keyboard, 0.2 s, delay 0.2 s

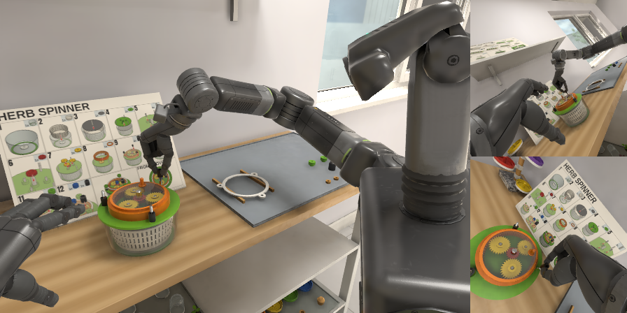R -176 325 655, 0 100 0, -91 0 41, 3, tips 16 33 124, 16 55 126, 6 45 63, -11 43 56, -22 42 51. L -225 287 322, 12 64 76, -10 77 -64, 96, tips 15 12 123, 21 -106 124, 4 -106 125, -13 -107 122, -28 -104 102. Base. Camera 467, 1 40 92, 100 -2 0

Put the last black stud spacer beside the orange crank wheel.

R> f5 x3 thumb -1 -1 0
